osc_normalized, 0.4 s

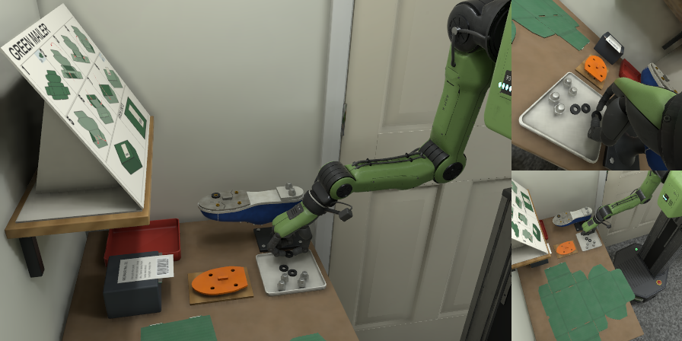R 431 -239 806, -1 -7 -100, 99 -13 0, 7, tips 18 30 107, 18 61 108, 7 45 63, -10 44 56. Base. Camera 775 568 1494, -27 -84 -46, -95 31 0

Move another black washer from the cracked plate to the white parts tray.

[0.006, -0.004, -0.092, 0.000, 0.000, 0.000, 1.00, 0.000, 0.000, 0.000, 0.000, 0.000, 0.000, 0.000, 0.000, 0.000, 0.000, 0.000, 0.000, 0.000, 0.000, 0.000]
